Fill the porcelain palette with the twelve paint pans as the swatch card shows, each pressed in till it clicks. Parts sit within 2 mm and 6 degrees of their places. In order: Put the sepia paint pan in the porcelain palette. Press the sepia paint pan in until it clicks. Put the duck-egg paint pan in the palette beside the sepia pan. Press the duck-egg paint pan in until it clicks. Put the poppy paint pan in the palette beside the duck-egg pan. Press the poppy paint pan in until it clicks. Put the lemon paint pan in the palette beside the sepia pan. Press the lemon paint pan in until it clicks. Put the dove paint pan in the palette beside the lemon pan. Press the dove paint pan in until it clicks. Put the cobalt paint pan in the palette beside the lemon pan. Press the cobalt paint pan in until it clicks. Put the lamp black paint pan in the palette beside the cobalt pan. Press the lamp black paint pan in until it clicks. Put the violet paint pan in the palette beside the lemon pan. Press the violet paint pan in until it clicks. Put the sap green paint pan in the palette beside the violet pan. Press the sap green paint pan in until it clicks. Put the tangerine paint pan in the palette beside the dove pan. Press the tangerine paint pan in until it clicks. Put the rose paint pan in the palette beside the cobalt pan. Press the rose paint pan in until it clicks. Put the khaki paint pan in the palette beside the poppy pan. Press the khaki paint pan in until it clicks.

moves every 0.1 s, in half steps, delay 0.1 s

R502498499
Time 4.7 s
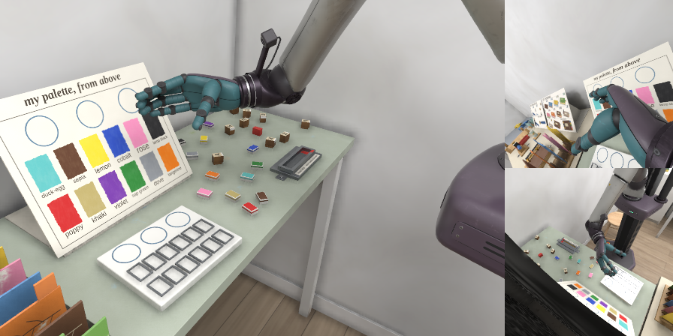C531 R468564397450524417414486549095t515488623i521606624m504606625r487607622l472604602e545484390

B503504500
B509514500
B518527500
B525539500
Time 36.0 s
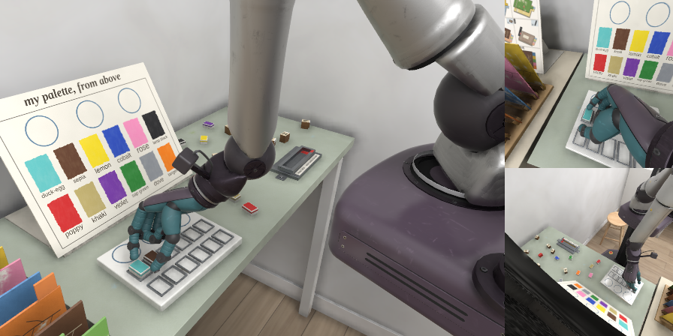C531 R464613361476582449419511557019t515523624i515571625m507543573r490541563l478540557e503482361

R509524495r500500502l501499502
R506526498l501500502
R508530498i499502501r500499501
R508534498i498505502r500499501
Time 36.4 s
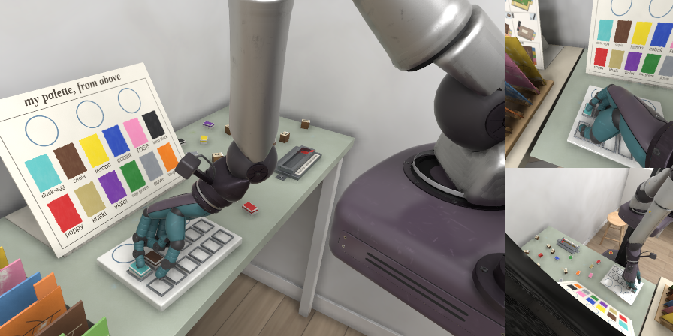C531 R465615361475582449419511557017t515523624i517567624m507543574r490541565l479539559e501485362

R512532497i497507502
R513526494i497509502e486520494
R511502493i496512503e506492492
R507476494i496513503e527466493
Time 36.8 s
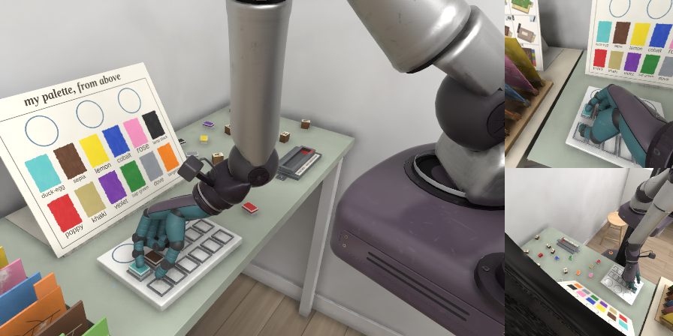C531 R464615361473582449419509558016t515523624i518565624m507543574r490540566l479539560e500486362

R503472497i495513502
R500478500i495510501
Ri500498499
Ri501494499
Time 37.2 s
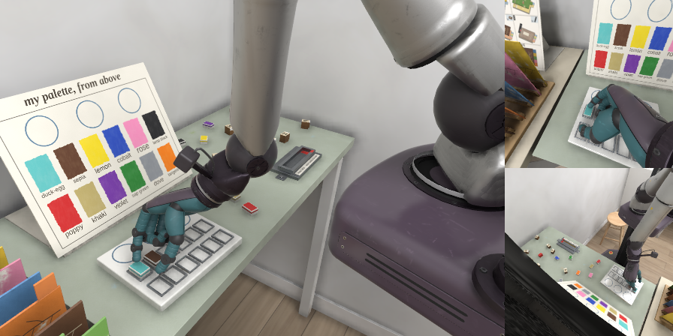C531 R465612360476582449419512557023t515523624i513579626m507543574r490540566l479539560e504482361

Ri502494499
Ri501496500
R505488503t501496501i501502500
R507470504
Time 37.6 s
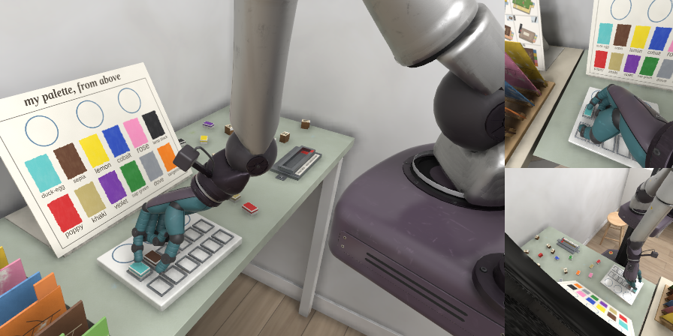C531 R465612360477582448419513557021t515522624i515572626m507543574r490540566l479539560e504481361

R520450521501504502500t500497500
R540436547501506504500
R567440577502510506500e559452542
R586454601502510508500e547470560
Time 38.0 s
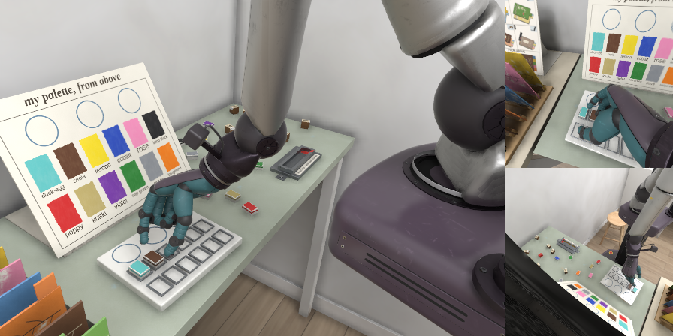C531 R470603367474582450421511560025t515519624i515575625m507543574r490540566l479539560e513472365

R598472614503512510500e533490574
R603486619503512510500e524506587
R605498618502512508500e518520597
R606506616502510508500e514532604
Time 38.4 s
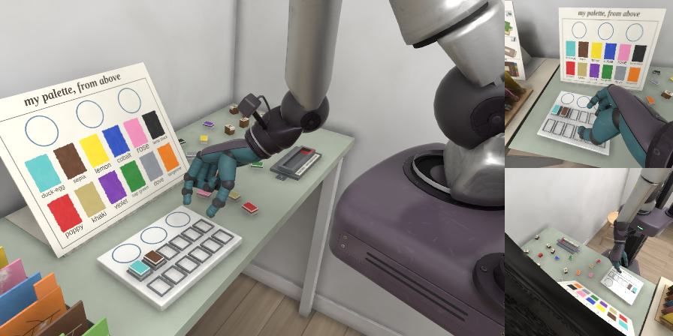C531 R486599387466582453425506565025t515519624i515575625m507543574r490540566l479539560e518472378

R606518614502510508500e512546613
R606530614502510508500e511564623
R592548601502510508500e507582623
R572566580502510506500
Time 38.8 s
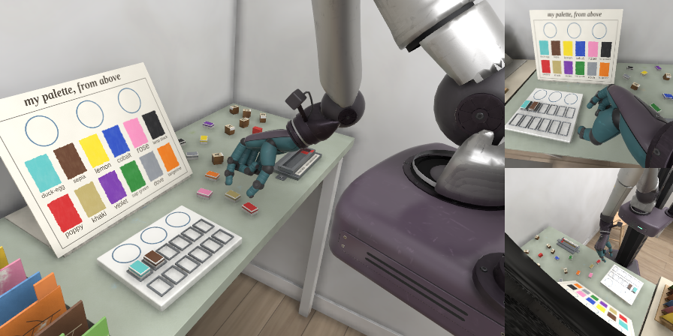C531 R503604407460580456428502570025t515519624i515575625m507543574r490540566l479539560e519481398

R541574553
R516568529501504502500
R501550512501502502500
R499530502
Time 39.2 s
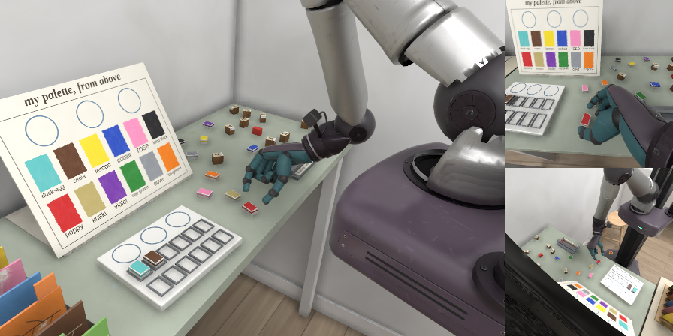C531 R508614414457580458430501572025t515519624i515575625m507543574r490540566l479539560e519493409

hold
hold
R500500500
hold
hold
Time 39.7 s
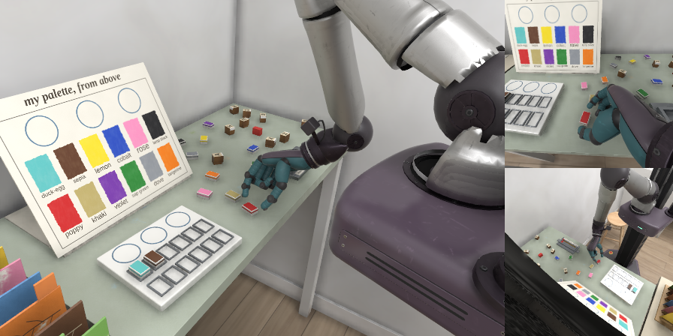C531 R508617414457580458431500572025t515519624i515575625m507543574r490540566l479539560e518497412

hold
R496512499t500501500i500499500
R490522501t500506499i500495499r500500499l500500499
R490528501t500503500i500496500r500501500l500499500
R494524502t500505500i500495500r500500499l500500499
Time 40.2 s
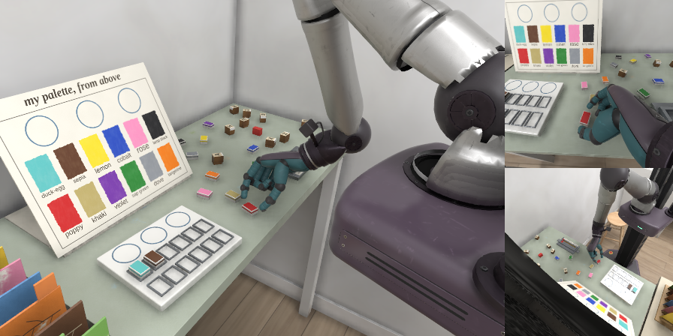C531 R507619414457580458431500572023t515520624i515574625m507543574r490540566l479539559e518499412

R500516500t500502501r500500501l500500501
R502508499t500503500i500495500
Rt500503500i500495500
R502498499t500502500i500498500
